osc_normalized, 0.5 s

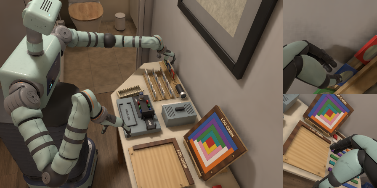R 458 -296 259, 0 0 -100, 100 0 0, 81, tips 13 -10 103, 18 89 104, 3 90 105. L 715 429 66, 8 3 -100, -95 -30 -8, 15, tips 13 -25 105, 18 -53 106, 4 -53 105. Base. Camera 553 -830 1013, -1 71 -71, 100 5 5

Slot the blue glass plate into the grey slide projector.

[0.000, 0.000, 0.000, 0.000, 0.000, 0.000, -1.00, 0.000, 0.000, 0.000, 0.000, 0.000, 0.000, 0.000, 0.000, 0.000, 0.002, -0.007, -0.056, 0.000, 0.000, 0.000, 0.91, 0.001, -0.019, -0.003, 0.000, 0.022, -0.002, 0.000, 0.012, 0.001, 0.000, 0.000, 0.000]
